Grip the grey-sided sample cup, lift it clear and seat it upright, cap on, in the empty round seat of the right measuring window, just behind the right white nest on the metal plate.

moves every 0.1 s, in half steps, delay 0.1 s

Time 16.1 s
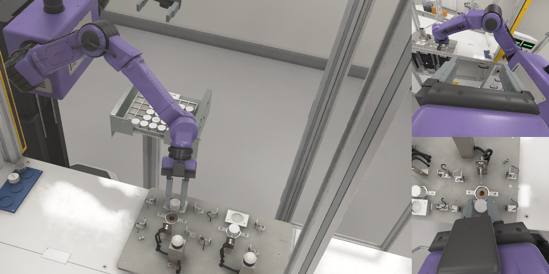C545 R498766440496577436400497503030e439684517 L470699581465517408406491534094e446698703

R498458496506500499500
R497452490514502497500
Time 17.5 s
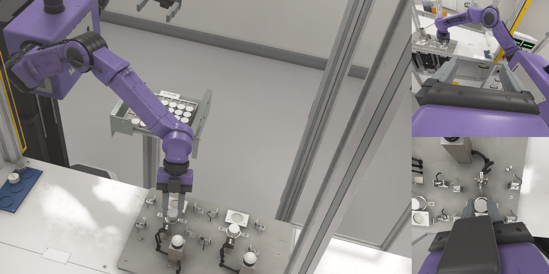C545 R497767431499589454400501503030e434684500 L470699581465517408406491534094e446698703

hold
R500502500
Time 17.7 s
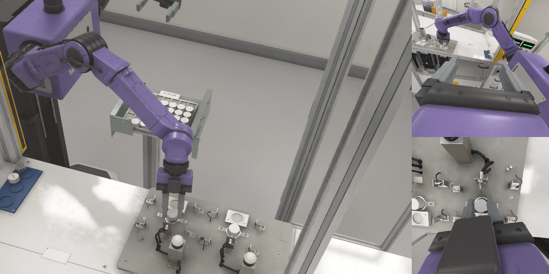C545 R497767431499589454400501503030e434684500 L470699581465517408406491534094e446698703

R500504500
R498508501
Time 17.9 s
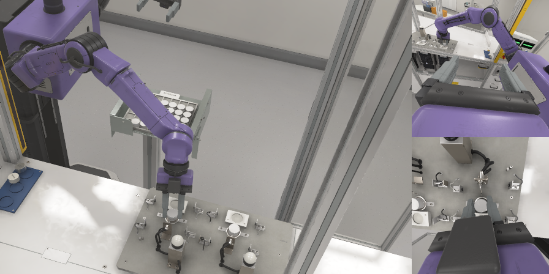C545 R497767431499589454400501503030e434684500 L470699581465517408406491534094e446698703

R498510501
R498512501
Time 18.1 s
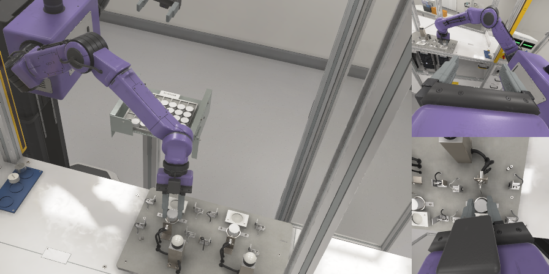C545 R496768431499589454400501503030e434685500 L470699581465517408406491534094e446698703

R500508500
R500506500
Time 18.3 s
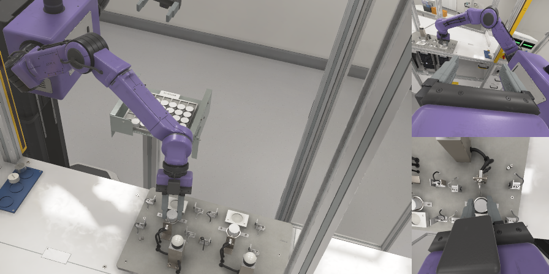C545 R496769431499589454400501503030e434685500 L470699581465517408406491534094e446698703

hold
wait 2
R500502500500500500514
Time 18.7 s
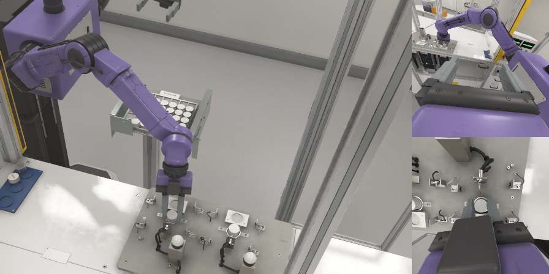C545 R496769431499589454400501503030e434685500 L470699581465517408406491534094e446698703

hold
hold
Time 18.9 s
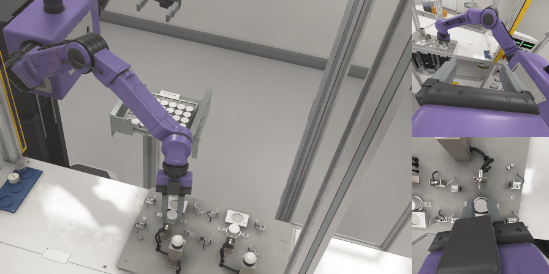C545 R496769431499589454400501503044e434685500 L470699581465517408406491534094e446698703

hold
R500488500500500500508
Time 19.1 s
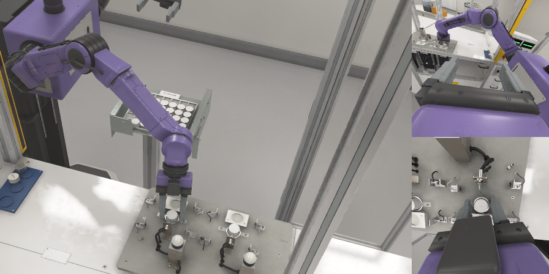C545 R496769431499589454400501503044e434685500 L470699581465517408406491534094e446698703

R499470503
R501444511500500500528e481474503
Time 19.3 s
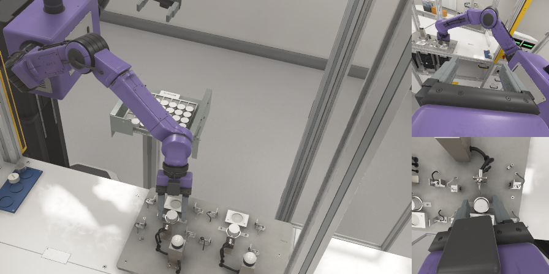C545 R496767431500589454400501503052e434684500 L470699581465517408406491534094e446698703

R501420527
R499412541500500500514
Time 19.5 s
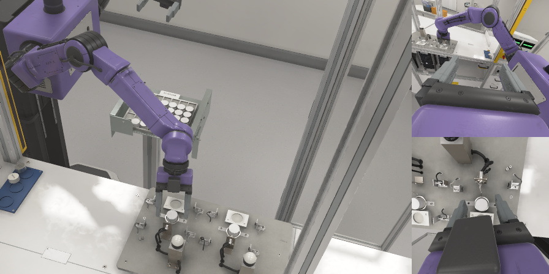C545 R497761433500589454400501503080e432681501 L471699581465517408406491534094e446698703

R499420553
R499446548
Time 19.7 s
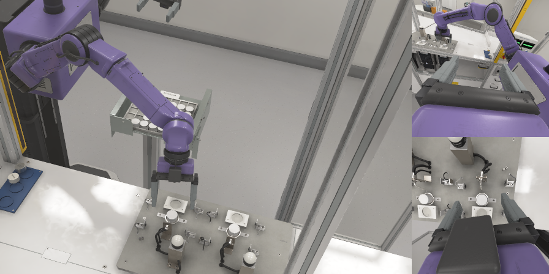C545 R497755436500589454400501503094e429677504 L470699581465517408406491534094e446698702

R500472530
hold
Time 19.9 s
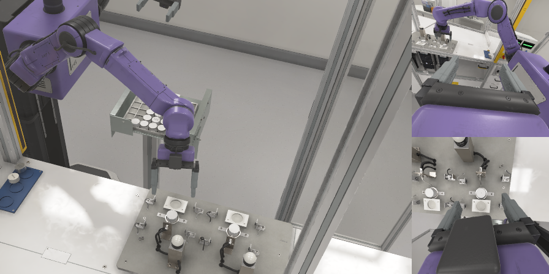C545 R497750441500589454400501503094e428675507 L470699581465517408406491534094e446698703

hold
hold
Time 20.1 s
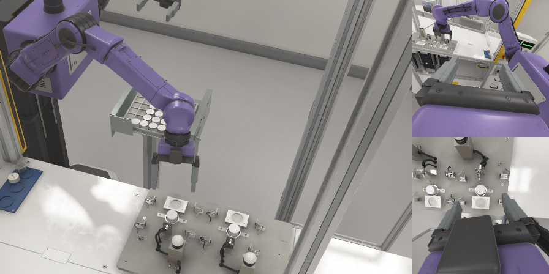C545 R497750441499589454400501503094e428675507 L471699581465517408406491534094e446698703

hold
hold
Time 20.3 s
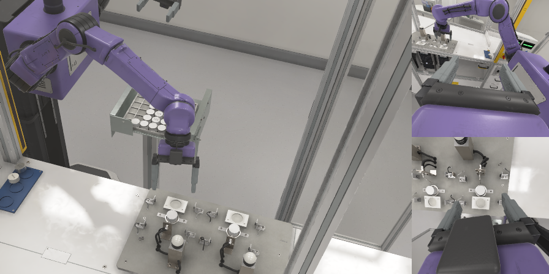C545 R497750441499589454400501503094e428675507 L470699581465517408406491534094e446698703

hold
hold
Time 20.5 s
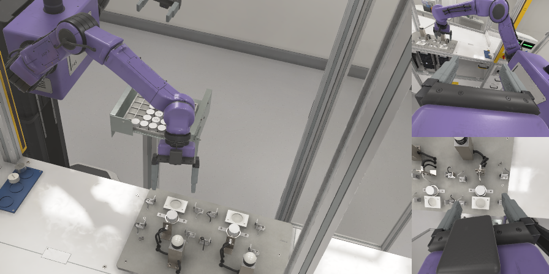C545 R496750441499589454400501503094e428675507 L470699581465517408406491534094e446698703

hold
hold
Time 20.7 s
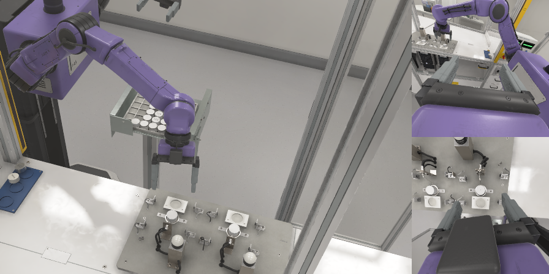C545 R497750441499589454400501503094e428675507 L470699581465517408406491534094e446698703

hold
hold
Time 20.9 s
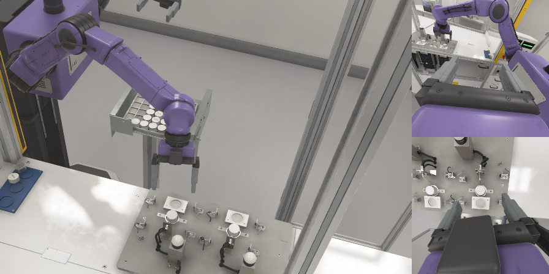C545 R497750441499589454400501503094e428675507 L470699581465517408406491534094e446698703

hold
hold
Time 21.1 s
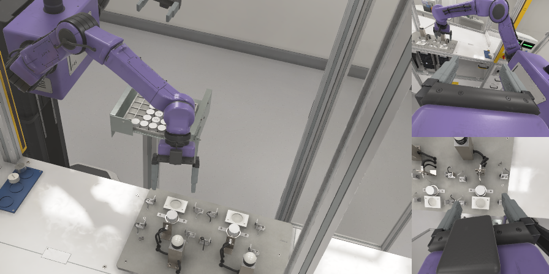C545 R497750441499589454400501503094e428675507 L470699581465517408406491534094e446698703

hold
hold
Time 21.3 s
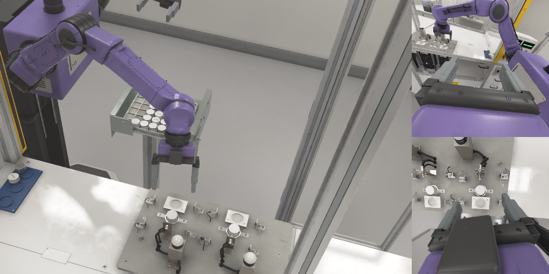C545 R497750441499589454400501503094e428675507 L470699581465517408406491534094e446698703

hold
hold
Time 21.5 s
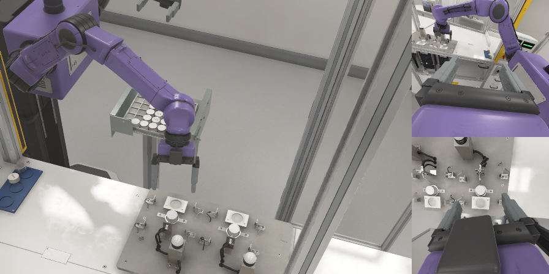C545 R497750441499589454400501503094e428675507 L470699581465517408406491534094e446698703

done
